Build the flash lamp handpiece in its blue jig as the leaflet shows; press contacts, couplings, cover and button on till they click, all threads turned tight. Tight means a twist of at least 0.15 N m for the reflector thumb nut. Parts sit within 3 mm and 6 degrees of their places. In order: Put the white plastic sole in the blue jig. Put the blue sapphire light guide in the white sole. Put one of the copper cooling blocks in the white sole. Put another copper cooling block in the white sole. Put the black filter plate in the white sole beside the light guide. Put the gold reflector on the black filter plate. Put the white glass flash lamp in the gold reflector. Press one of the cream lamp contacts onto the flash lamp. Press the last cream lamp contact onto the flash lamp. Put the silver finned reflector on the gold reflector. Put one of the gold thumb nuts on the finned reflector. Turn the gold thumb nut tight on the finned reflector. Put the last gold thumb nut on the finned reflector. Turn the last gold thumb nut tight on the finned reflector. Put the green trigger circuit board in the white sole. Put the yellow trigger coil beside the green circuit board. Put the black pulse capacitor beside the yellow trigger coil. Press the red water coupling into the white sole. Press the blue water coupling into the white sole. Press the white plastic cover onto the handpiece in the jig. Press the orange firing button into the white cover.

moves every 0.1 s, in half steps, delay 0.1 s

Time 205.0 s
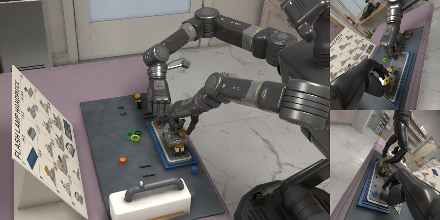C537 R506724536502596473511473404003t515534624i516560625m507543574r490540566l479539559e546679632 L520712510499600500591501459018t515471624i524438626m506438626r490459566l478461559e579632436

L501500498500532500500t501491498i499505498m500506498r500500499
L501498498500540500500t502483495i499507496m500510496r500500497l501499498
L502498499500540500500t501486496i499505497m500509497l501499497
L502498499500542500500t501485496i499507498m499509497r500500497
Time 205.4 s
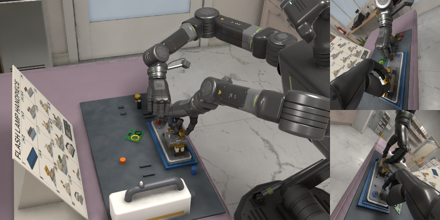C537 R506724536502596473511473404002t515534624i516560625m507543574r490540566l479539559e546679632 L520712510499600500578500437013t516468624i524441625m507440625r490459563l479461557e578638431

Rt499485503 L502498501500542500500t500483494i498508497m499510496r500500497l501499498
L502498499501542498500t499482494i498509497l501499498
L501498498501540498500r500500497l500500498
L501498498502542501500l500500498
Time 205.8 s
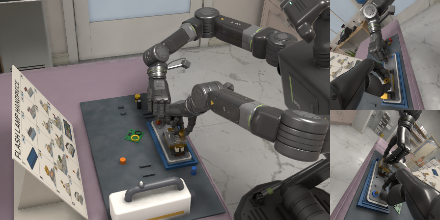C537 R506723536502596473511473404002t515534624i516560625m507543574r490540566l479539559e546679632 L520712510500600500560500420012t517468624i523441625m506440625r490459561l479460555e577646427

L501498498502542501500t498482494r500499497l500500498e487546494
L501498498500542500500
L500498500500540500500t497481493m500510495r499499498l500499498
L500498500500542500500t497479492i498510496m500511495r499499498
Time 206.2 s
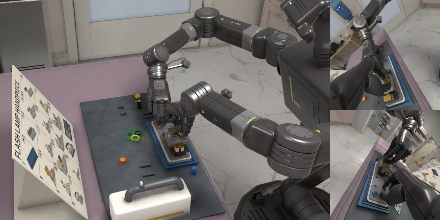C537 R506723536502596473511473404002t515534624i516560625m507543574r490540566l479539559e546679632 L520712510500600500532500405012t517468624i523441625m506440625r490459557l479460553e574657425

L501498498500538500500t497477491i498511496m500512494
L500498500499524502500t498474490i498512496m500513494r500499499l500499499
L500498500499510502500t497474490r500499499
Rt499484502
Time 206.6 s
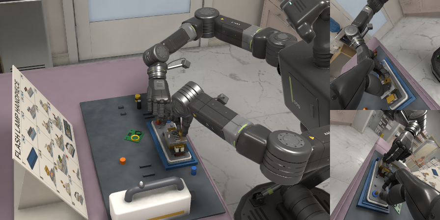C537 R506723536502596473511473404002t515534624i516560625m507543574r490540566l479539559e546679632 L520712510500600500515500401012t518468624i523441625m506441625r490458556l478458551e572662427

hold
Lt497476490
L500498500500492500500t498488496i499506498m500506497
L502498499500480500500t500501500i500499500m500500501
L502498499500458500500m500499500e515462490
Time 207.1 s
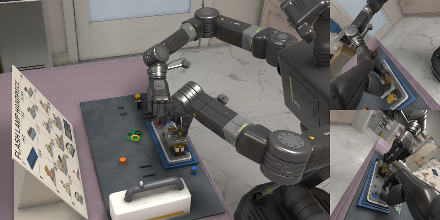C537 R506723536502596473511473404003t515534624i516560625m507543574r490540566l479539559e546679632 L520712510500600500519500402013t517468624i524441625m506440625r490457556l478458551e572661426

L502498501500436500500t500501500i500498500m500498500e524424496
L502498501500424500500t500501500i500498500m500498499e530392512
Rt499485503 L502498499502424501500t501502500i500497500m500497500
L502498499502426501500t500503500i500494500m500495500r500501502l500500502
